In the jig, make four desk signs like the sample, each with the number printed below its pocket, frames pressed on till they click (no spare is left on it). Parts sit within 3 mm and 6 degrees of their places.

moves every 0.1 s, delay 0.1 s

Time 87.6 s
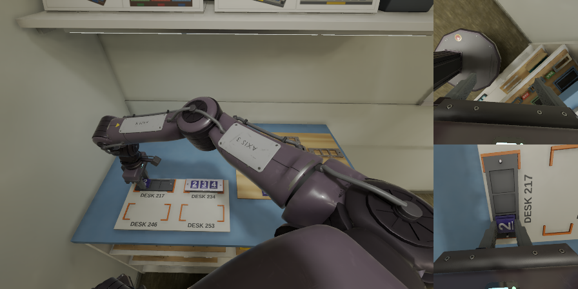C546 R428654343500600500498500400032e494558320 L448656250489599500437493578110e464618165 E466546

R501501498
R501503499
R501503500
R501502500
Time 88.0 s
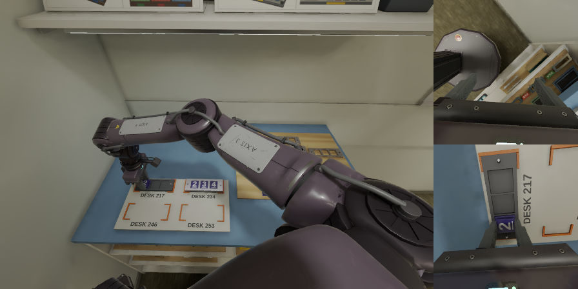C546 R427655342500600500498500400032e493559320 L448656250488599500437493578110e464618165 E466546

hold
hold
R502501499500500500510
R502501499500500500508
hold
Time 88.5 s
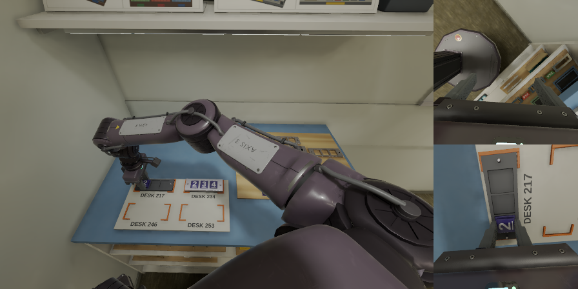C546 R427655343500600500498500400032e493560320 L448656250488599500438493578110e464618165 E466546

hold
hold
hold
R502496500
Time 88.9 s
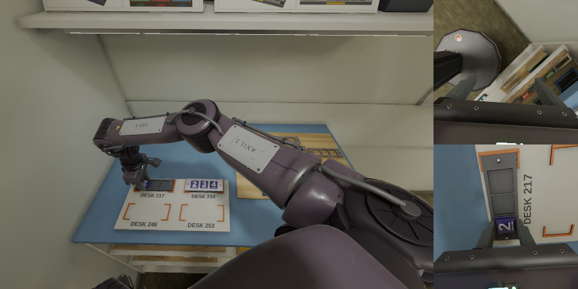C546 R427655342500600500498500400040e493560320 L448656250488599500437493578110e464618165 E466546

R502490500
R502486500
R505487498
R514488498500500500504
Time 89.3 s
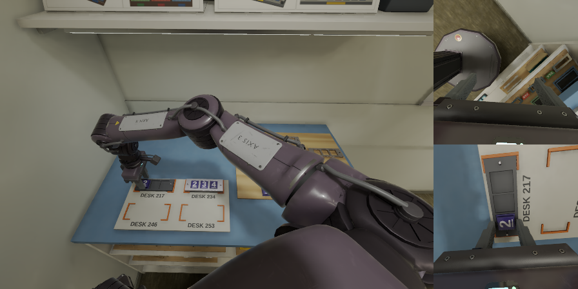C546 R428651342500600500498500400040e494558321 L448656250489599500437493578110e464618165 E466546

R526490498e526487522
R539492498
R551495497
R558497497
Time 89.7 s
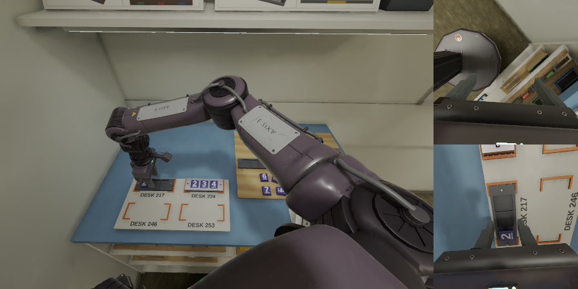C546 R441647342500600500498500400044e507552330 L448655250489599500437493578110e464618165 E466546

R561499496
R561499496
R561499495500501499500e555494508
R561500495
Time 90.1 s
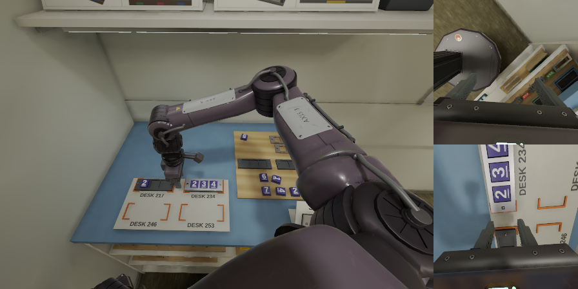C546 R467646340499600500498500400044e533550339 L448655250489599500437493578110e464618165 E466546

R560500496
R560500496
R560499496
R560500495
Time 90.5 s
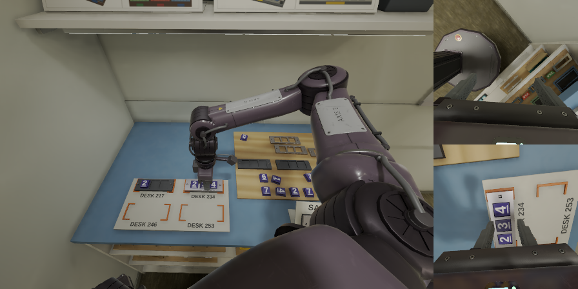C546 R494647339500600501497501400044e558549338 L448656250488599500438493578110e463618165 E466546

R560500495
R560499496
R560499496500501500500
R560499496
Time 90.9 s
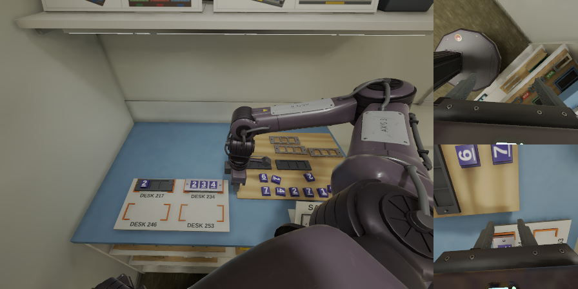C546 R521647338500600500497500400044e585551327 L448656250488599500438493578110e463618165 E466546

R560499496
R559500495
R559500495
R559500495e527499449
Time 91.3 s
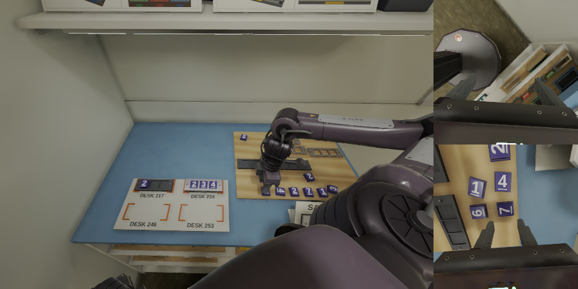C546 R547647336499600500496500400044e606555305 L447656251488599500438493578110e463618165 E466546

R560499496e520488454
R561499497500501499500e513484458
R560499497e510487461
R559500496e507493464
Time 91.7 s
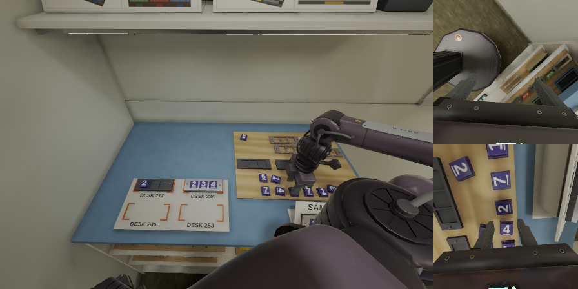C546 R574647335500600500495500400044e616551284 L447656251488599500437493578110e463618166 E466546

R558501496e504494470
R552502496e502494479
R542502497e501496486
R529502497
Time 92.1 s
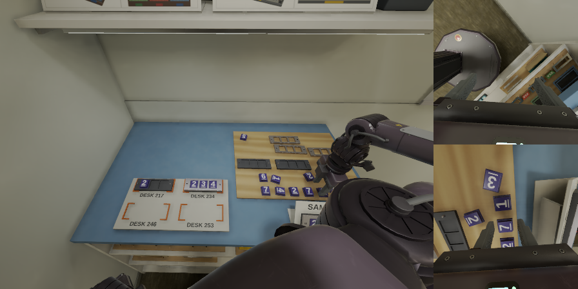C546 R598648334500600500495500400044e618548271 L447655251488599500437493578110e463618166 E466546

R515501498
R506500499
hold
hold
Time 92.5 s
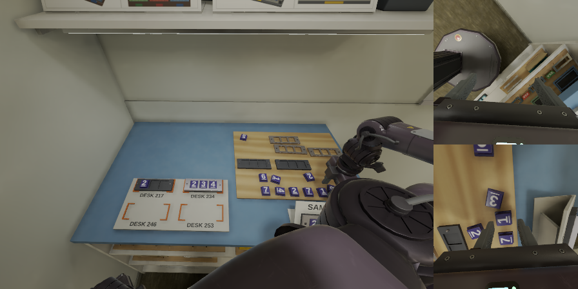C546 R605649333500600500495500400044e618548268 L447656251488599500437493578110e463618166 E466546

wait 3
R498499499
R497499499
hold
hold
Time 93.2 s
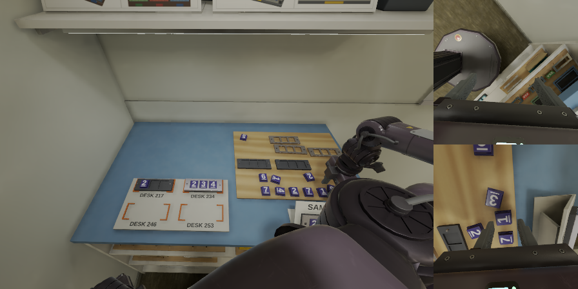C546 R604649333500600500495500400044e618548268 L447656251488599500438493578110e463618166 E466546

hold
R500507502
R500513503500499500500
R500515502500498500500
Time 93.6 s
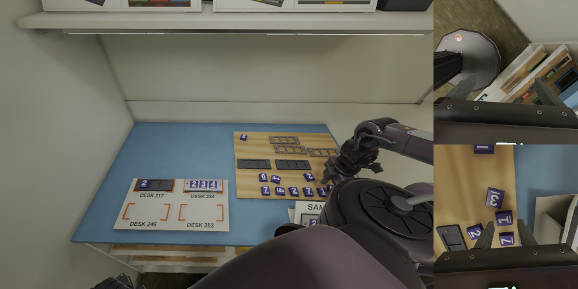C546 R604651334500600500495500400044e618548269 L447656251488599500438493578110e463618166 E466546

R500514501
R500509500
R499505499500500500460
R499502498500500500460
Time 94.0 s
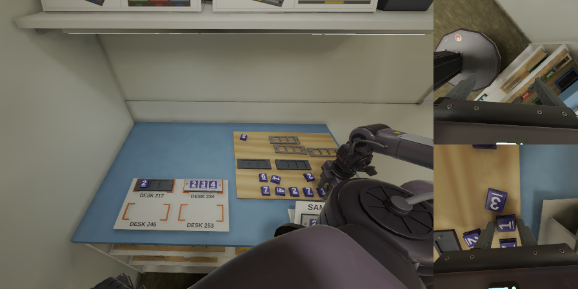C546 R604656335500600500497500400044e617549273 L447656251488599500438493578110e463618166 E466546

R500500498501500500460
R500499499501500500463
hold
hold
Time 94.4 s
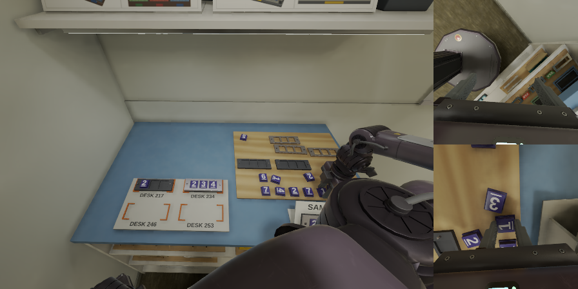C546 R604657335500600500497500400032e617549273 L447656251488599500437493578110e463618166 E466546

R500498499
R500493499e500501498
R499487499e500501496
R496483499e500501495
R493483499
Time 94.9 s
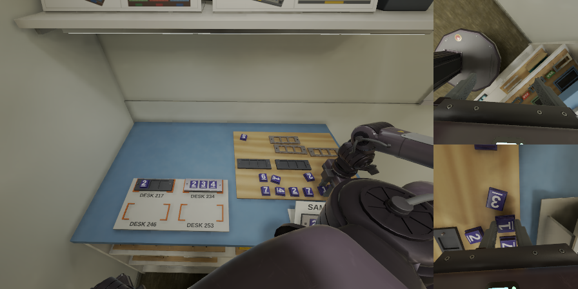C546 R604653335500600501497501400032e618548271 L447656251488599500438493578110e463618166 E466546

R481485500
R468489501
R455493502
R445496502
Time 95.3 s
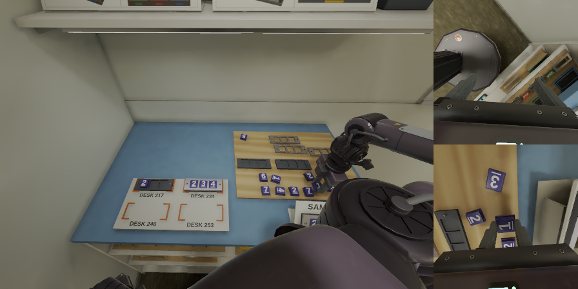C546 R593647335500600501497501400032e617548271 L447655251488599500437493578110e463618166 E466546

R439498502e495509532
R438499502
R438499502
R438499502
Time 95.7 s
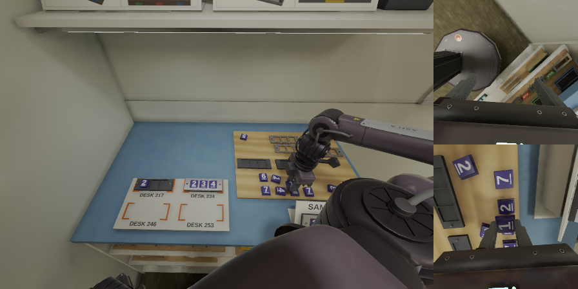C546 R567646336500600501497501400032e615551285 L447655251488599500438493578110e463618166 E466546

R438499502
R438499502
R439499501
R439499501e458504549
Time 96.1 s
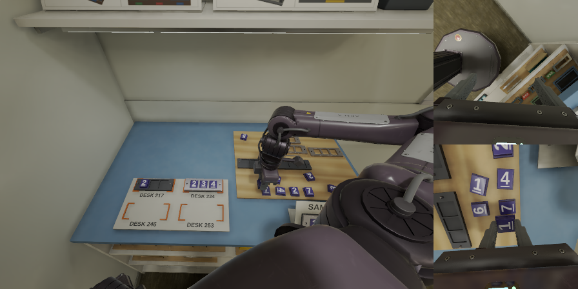C546 R540646338500600500497500400032e605554307 L447655251488599500437493578110e464618166 E466546

R438499502e452502546
R438499502e447501541
R438499501
R438499501e443499529
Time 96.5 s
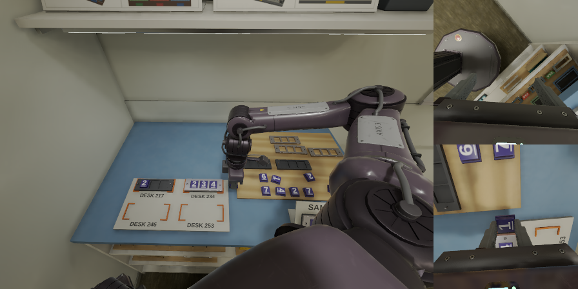C546 R512647339500600500497500400032e584556328 L447656250488599500437493578110e463618165 E466546

R439499501e439490524
R439498502500499500500e437487517
R438498503
R438499502e439496506
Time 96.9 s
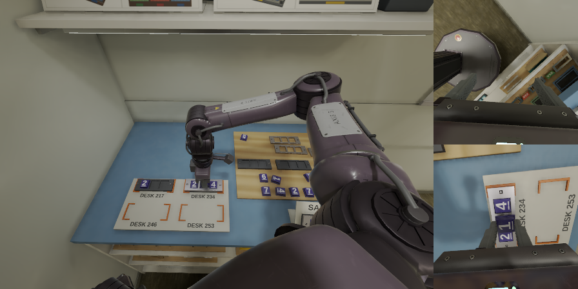C546 R485647340501600500498500400032e557553338 L448656250488599500438493578110e463618165 E466546

R438499501e437493499
R438499502e438497494
R440500502e440504487
R443502501e443507483
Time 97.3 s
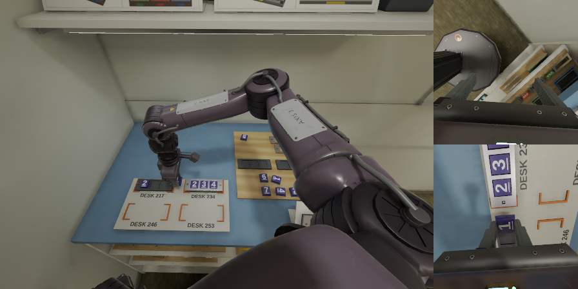C546 R458647341501600500498500400032e529551338 L448656250488599500437493578110e464618165 E466546

R452504501e450507481
R464504501
R479503500
R491502500
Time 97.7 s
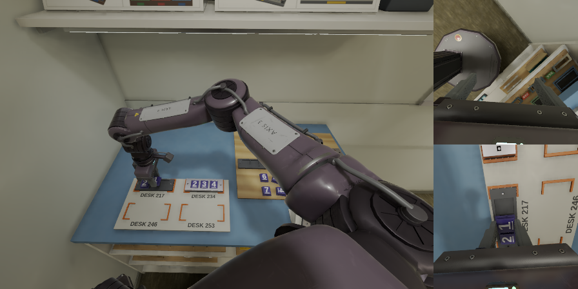C546 R438649342501600500498500400032e508554330 L448656250488599500437493578110e464618165 E466546

R498500500
hold
hold
hold
hold
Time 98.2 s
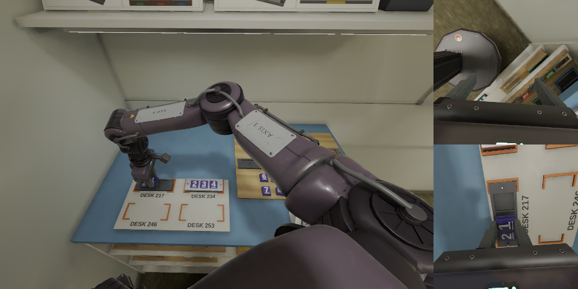C546 R437649342500600500498500400032e505554328 L448656250488599500437493578110e464618165 E466546

hold
R502500500
hold
R502499499
hold
R501499499
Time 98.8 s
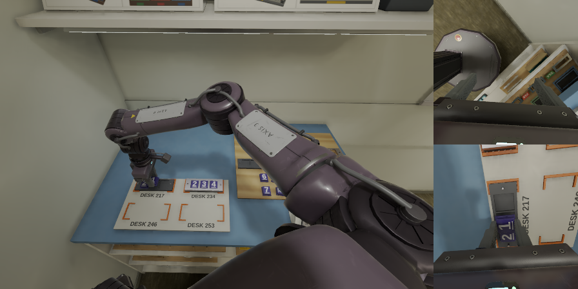C546 R437649342500600500498500400032e505554329 L448656250488599500437493578110e464618165 E466546

R501500499
R500505499
R500509500
R500509500
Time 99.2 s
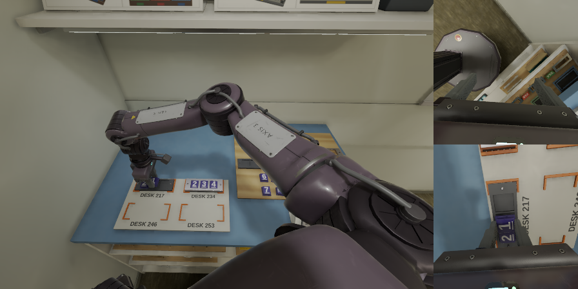C546 R437651342500600500498500400032e505555329 L448655250488599500437493578110e464618165 E466546

R501506500
R502505499
R501505499
hold
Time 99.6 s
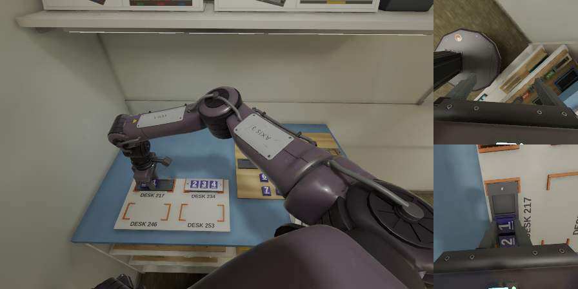C546 R437654342500600500498500400032e504557328 L448655250488599500437493578110e464618165 E466546

hold
R501500499500500501510
R501500499500500501508
hold
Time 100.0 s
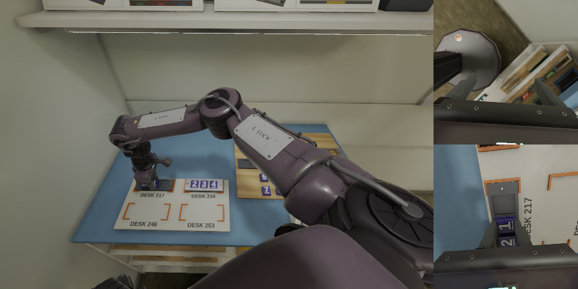C546 R437655342500600500498500400032e504557328 L448656250488599500438493578110e464618165 E466546

hold
R501498500
R501493500
R501487499
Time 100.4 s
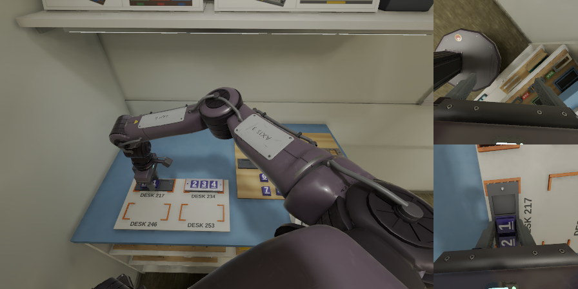C546 R437654342500600500498500400040e505557328 L448656250488599500437493578110e464618165 E466546

R503486499
R508488498500499500504
R520489498
R533491498
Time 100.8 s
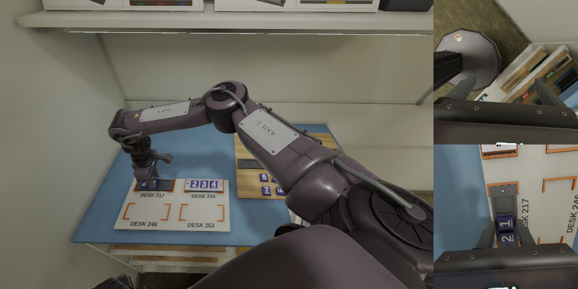C546 R440649342499600500499500400040e507555330 L448656250489599500437493578110e464618165 E466546

R546494497500501500500e543491518
R556497496
R560499496
R561500496
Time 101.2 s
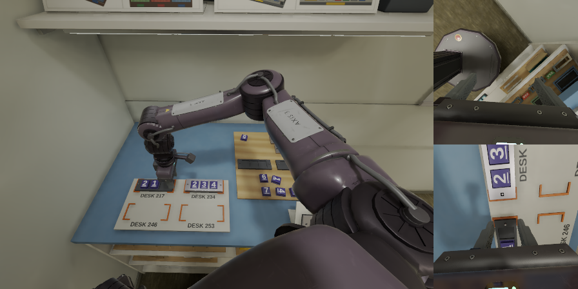C546 R461647341499600501498501400044e526552337 L448656250489599500438493578110e464618165 E466546

R561499495
R561499495
R561499496e556497492
R561499495500501499500e557497487
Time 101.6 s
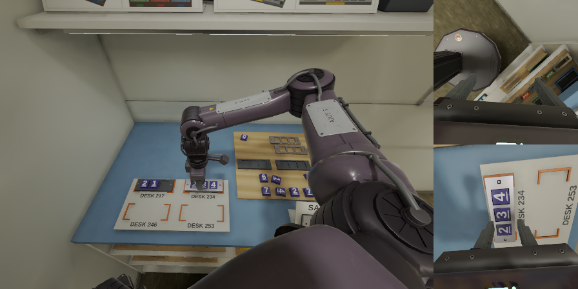C546 R488647339499600500498500400044e553551339 L448656250488599500438493578110e463618165 E466546

R561500495e556500482
R561500495
R561500495
R561500495
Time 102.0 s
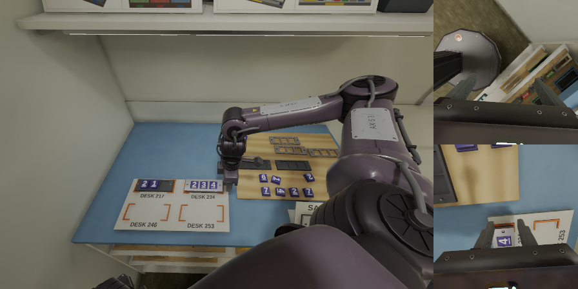C546 R515648338500600500497500400044e579551330 L448656250488599500437493578110e463618165 E466546

R559500496
R557501495
R548502495500501500500e533509458
R536503497e523508466
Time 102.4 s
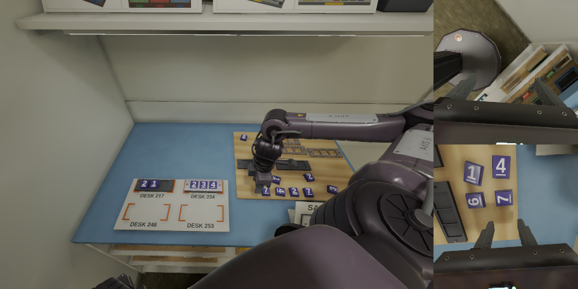C546 R540648336500600500497500400044e602554311 L447656251488599500438493578110e463618165 E466546

R522502498e511506480
R510501499e503503492
R503500499
hold
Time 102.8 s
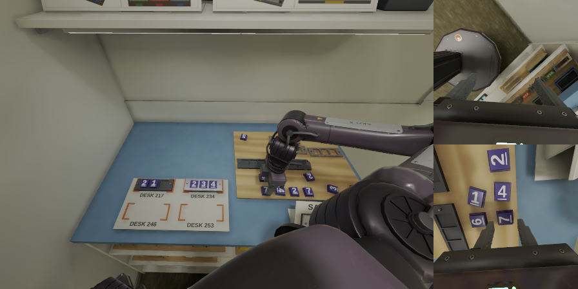C546 R549649336499600500496500400044e609556301 L447656251488599500437493578110e463618166 E466546

hold
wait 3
R499499499
hold
R499499499
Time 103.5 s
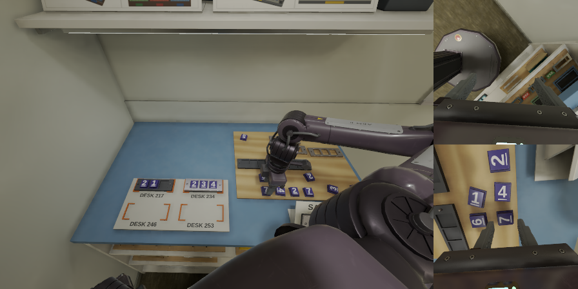C546 R549649336500600500496500400044e609556301 L447656251488599500438493578110e463618166 E466546

hold
hold
R500506499
R499513499
R499515500
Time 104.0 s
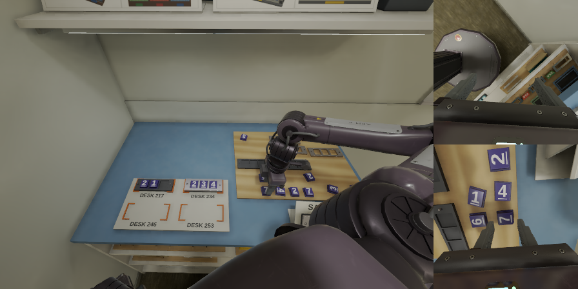C546 R549650336500600500496500400044e609556301 L447656251488599500437493578110e463618166 E466546

R500514500
R500510499
R500505499500500499460
R500501498500500499460
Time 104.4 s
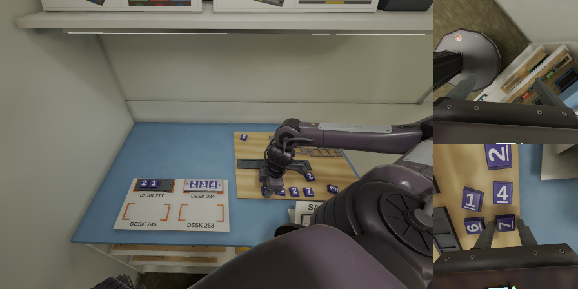C546 R548656336500600500496500400044e607556304 L447656251488599500437493578110e463618165 E466546

R500500498500500500460
hold
R500499499500500500490
R500499499500500500490
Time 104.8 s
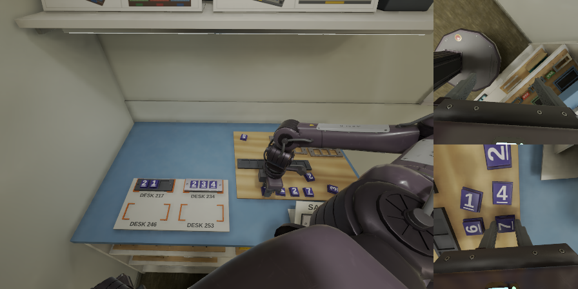C546 R549657336500600500496500400032e607556305 L447656251488599500437493578110e463618166 E466546

R500498499500500500490
R499493499
R499487499
R497484499
R492483499
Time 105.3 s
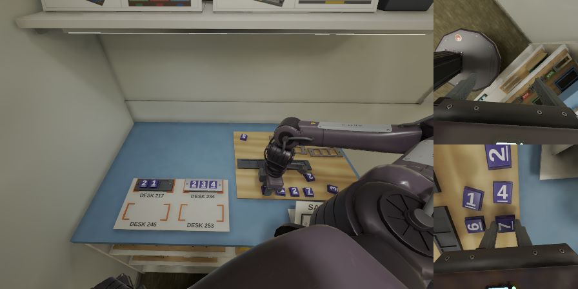C546 R548654336500600500496500400032e607556304 L447656251488599500438493578110e463618165 E466546

R480485500
R467488502
R453493503
R443496503500499500500
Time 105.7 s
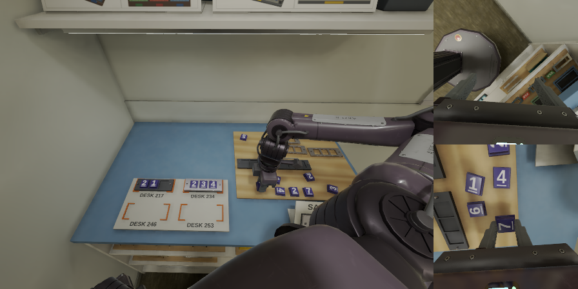C546 R540648337500600500496500400032e603554310 L447656251488599500438493578110e463618166 E466546

R439498502e447490545
R437498502e443491540
R437498502e441494533
R437499502e440497526
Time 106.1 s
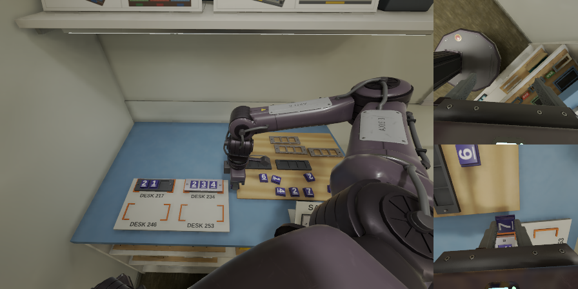C546 R514647338501600500497500400032e580550330 L447656250488599500437493578110e463618165 E466546

R436499503e437498520 Le499498501
R436499502e438501514
R436499502e439501508
R437500503e439502502
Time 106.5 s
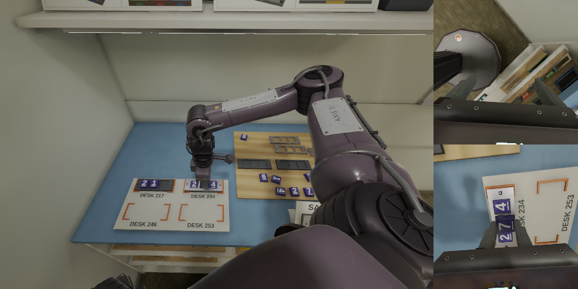C546 R485647340500600499497499400032e553550339 L448655250488599500437493578110e464618165 E466546

R438500503e439503496
R441502502
R450503501
R463504501
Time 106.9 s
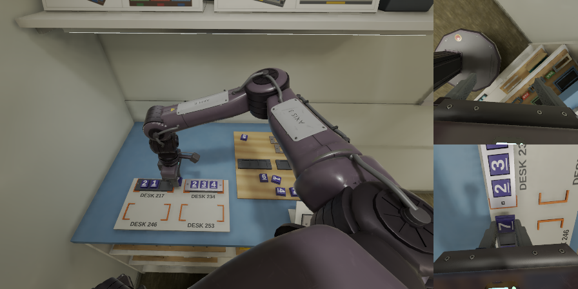C546 R458648341501600499497499400032e526551337 L448656250488599500437493578110e464618165 E466546

R478503501
R490501501
hold
hold
